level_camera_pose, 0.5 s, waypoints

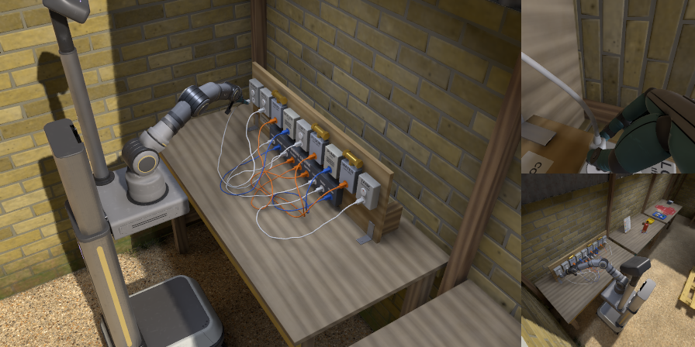R -81 1140 1915, 63 69 36, -50 1 87, 4, tips 13 26 105, 13 48 106, 6 38 53. Base. Camera 1318, -1 63 78, 100 1 0
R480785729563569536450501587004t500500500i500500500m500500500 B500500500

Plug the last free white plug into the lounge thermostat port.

R480785729563569536450500587001t501513496i502488496
